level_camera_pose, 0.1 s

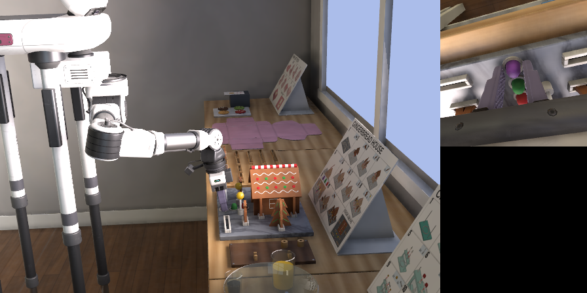R -14 698 1609, 17 99 1, -3 -1 100, 26. Base. Camera 1529, -1 30 95, 100 4 0
R497674652517599501497499600026 B500500500

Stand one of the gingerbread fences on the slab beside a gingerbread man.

R496670652517599501498499600032
